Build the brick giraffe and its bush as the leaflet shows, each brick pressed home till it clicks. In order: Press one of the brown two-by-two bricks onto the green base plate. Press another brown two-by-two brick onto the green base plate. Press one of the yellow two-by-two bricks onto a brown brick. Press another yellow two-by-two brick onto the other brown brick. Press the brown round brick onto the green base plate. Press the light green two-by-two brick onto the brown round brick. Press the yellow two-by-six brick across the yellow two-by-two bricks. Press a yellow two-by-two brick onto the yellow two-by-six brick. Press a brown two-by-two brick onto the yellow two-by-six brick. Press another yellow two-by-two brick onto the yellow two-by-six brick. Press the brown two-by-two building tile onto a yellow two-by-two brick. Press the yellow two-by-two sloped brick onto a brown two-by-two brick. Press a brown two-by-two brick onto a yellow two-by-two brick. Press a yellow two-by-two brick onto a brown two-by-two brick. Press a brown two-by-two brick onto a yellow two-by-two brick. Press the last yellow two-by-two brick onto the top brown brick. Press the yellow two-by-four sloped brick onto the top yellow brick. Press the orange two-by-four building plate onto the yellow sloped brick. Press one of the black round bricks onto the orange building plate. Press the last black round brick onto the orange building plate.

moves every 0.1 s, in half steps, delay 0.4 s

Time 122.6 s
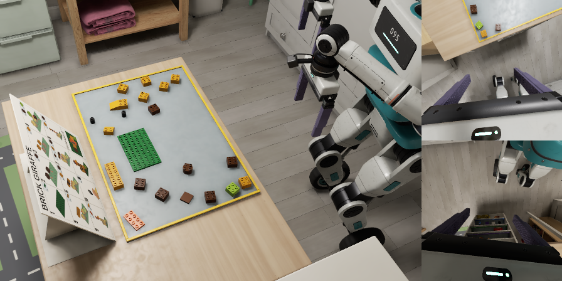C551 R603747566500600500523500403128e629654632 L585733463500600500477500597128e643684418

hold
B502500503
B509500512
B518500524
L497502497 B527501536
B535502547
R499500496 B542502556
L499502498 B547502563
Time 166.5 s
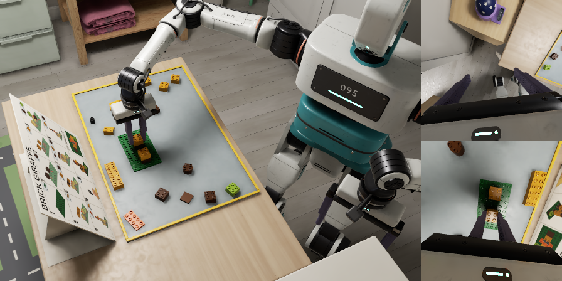C551 R460792482500600500411500455030e499707544 L596734369500600500418500558128e669684374

hold
hold
R503480497500502500500
R509462495500504500500
R529454485500510500500
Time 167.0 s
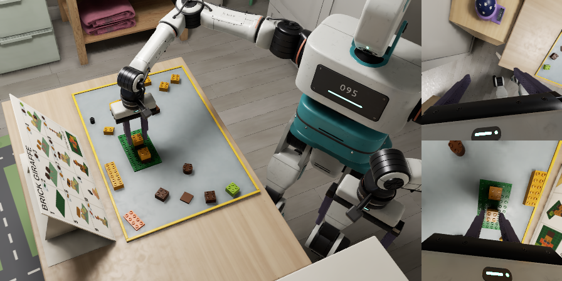C551 R460792483500600500411500455041e499707544 L596733369500600500418500558128e669684374

R552458471500518500500
R573478459502526499500
R590504451502532499500
R595520448500534500500e493492477
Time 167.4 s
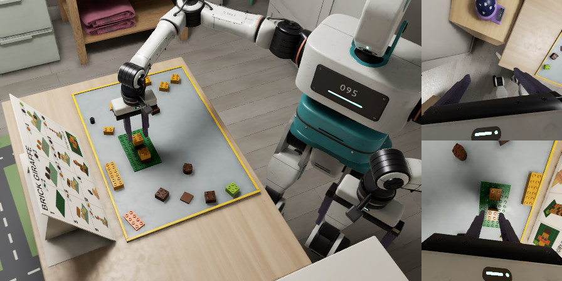C551 R463785481500600500409500459041e500706546 L596733370500600500418500558128e669684374

R593524448499534498500e490488468
R586522453499530498500
R577520459499528498500
R563518468497522499500
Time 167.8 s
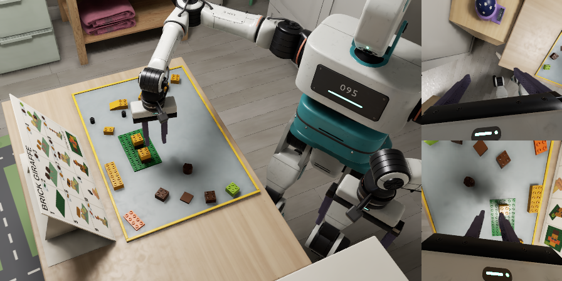C551 R479783472500600501403500477041e499706544 L596734369500600500418500558128e669684374

R547516475498516501500
R529512485500510500500
R516508491499506498500
R507504496
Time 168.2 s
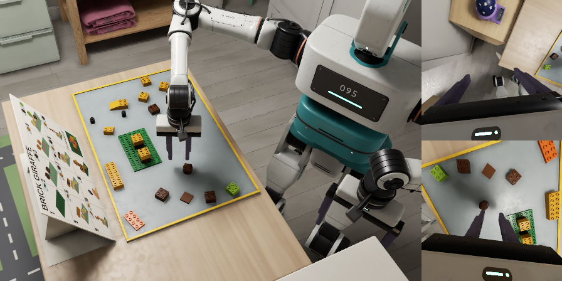C551 R497788463500600501400500499041e497704536 L596733369500600500418500558128e669684374

hold
R500500500500500500500
hold
hold
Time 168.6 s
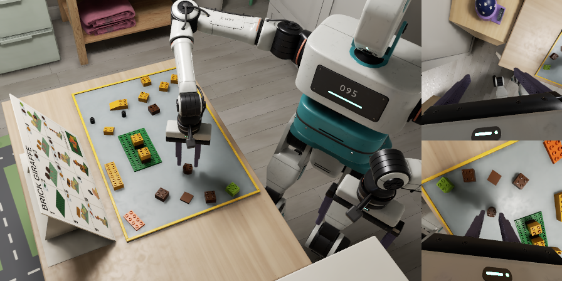C551 R502790459500600500400500506041e496704532 L596733369500600500418500558128e669684374

R499508498500508500500
R499520498500514500500
R500530500
R500534500
R500526500
R500514500
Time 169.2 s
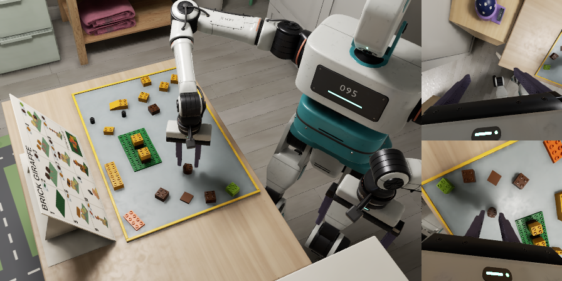C551 R502792459500600500401500510041e496705531 L596733370500600500418500558128e669684374

R500506500500502500500
hold
hold
R500498500500500500478
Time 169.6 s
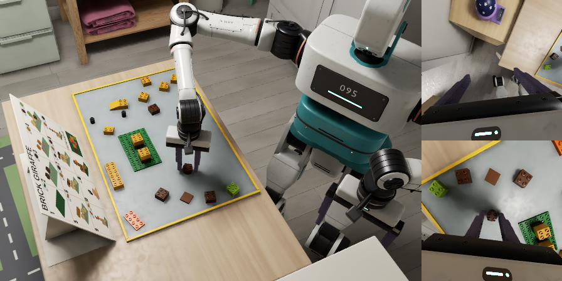C551 R503798459500600500401500512041e495707530 L596734369500600500418500558128e669684374

R500500500
hold
hold
hold
hold
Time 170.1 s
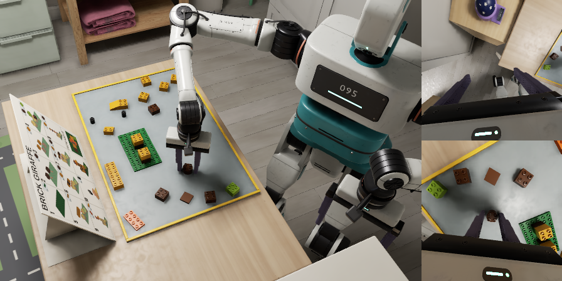C551 R503798459500600500401500513041e495707530 L596733369500600500418500558128e669684374

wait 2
R490488509500496500500
R479476519500490500500
R463468535500484500500
R446468548500478500500
R434468558500474500500
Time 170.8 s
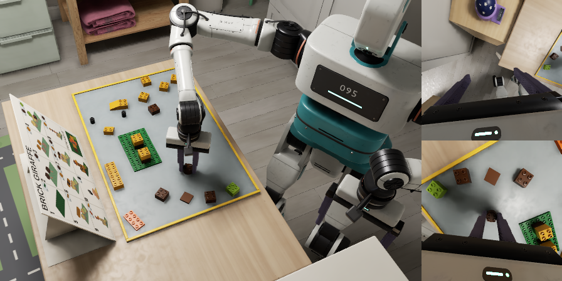C551 R502798459500600500401500513030e495707531 L596734369500600500418500558128e669684374

R428468566500472500500
R427466569502470499500
R424466567503468501500
R425470569501468502500
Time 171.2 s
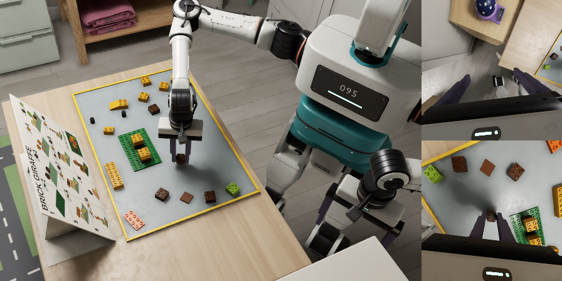C551 R494792466500600500400500501030e497707539 L596734369500600500418500558128e669684374

R426476567501470502500
R433496560503472501500
R444520551503476501500
R464536532501484502500
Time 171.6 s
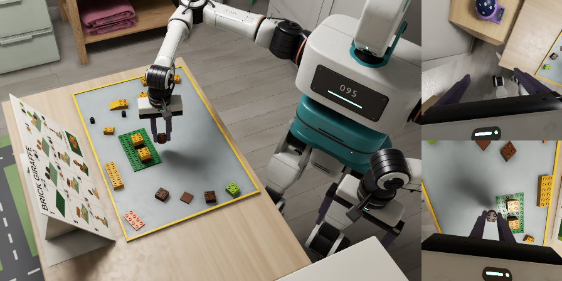C551 R478785481501600500402501479030e502708552 L596733370500600500418500558128e669684374

R482540516500492500500
R494532506
R498520501
R500508500
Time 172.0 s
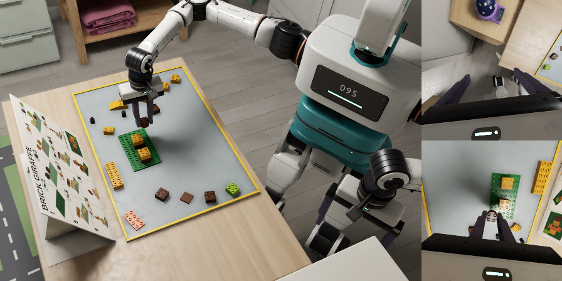C551 R463785495501600500409501458030e505710557 L596734369500600500418500558128e669684374

hold
hold
hold
hold
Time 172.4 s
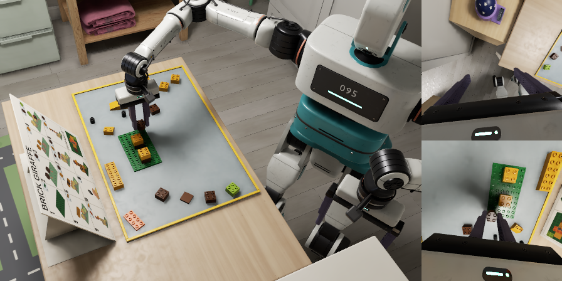C551 R461791497501600501410501456030e505710556 L596734369500600500418500558128e669684374

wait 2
R499510498
R502520499
R502522499500498500500
R500520500
R500520500
